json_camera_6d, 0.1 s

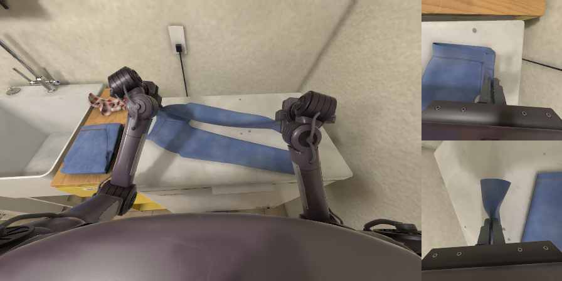R 270 -75 556, 6 3 100, -11 99 -3, 4. L -219 -140 595, 7 9 99, 12 -99 8, 4. Base. Head 0 56. Camera 1388, 0 -56 -83
{"right": {"position": [0.270, -0.075, 0.556], "rotation": [0.992, 0.104, -0.066, -0.105, 0.994, -0.025], "gripper": 0.004}, "left": {"position": [-0.219, -0.140, 0.595], "rotation": [-0.991, -0.111, 0.077, 0.117, -0.990, 0.082], "gripper": 0.004}, "base": [0.000, 0.000, 0.000], "head": [0.000, 0.978]}

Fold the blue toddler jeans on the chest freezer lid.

{"right": {"position": [0.267, -0.052, 0.555], "rotation": [0.992, 0.104, -0.068, -0.106, 0.994, -0.027], "gripper": 0.004}, "left": {"position": [-0.222, -0.124, 0.592], "rotation": [-0.991, -0.112, 0.075, 0.117, -0.991, 0.066], "gripper": 0.004}, "base": [0.000, 0.000, 0.000], "head": [0.000, 0.978]}
